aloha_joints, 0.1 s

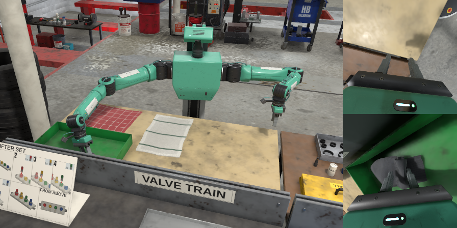R joints 88 52 -94 43 -67 73 15, 749 -578 45, 27 28 -92, -42 -83 -37, 36. L joints 95 90 -87 121 94 -96 -64, 419 474 118, 0 0 -100, -100 10 0, 48. Torso joints 542. Base. Camera 1993 -60 1094, -85 -5 -52, -6 100 1
[1.651, 1.565, -1.519, 2.117, 1.634, -1.680, -1.114, 0.44, 1.528, 0.916, -1.635, 0.752, -1.178, 1.267, 0.258, 0.32, 0.542, 0.000, 0.000, 0.000]

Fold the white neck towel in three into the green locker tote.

[1.644, 1.545, -1.514, 2.142, 1.638, -1.678, -1.054, 0.44, 1.572, 0.933, -1.633, 0.777, -1.193, 1.305, 0.281, 0.41, 0.542, 0.000, 0.000, 0.000]
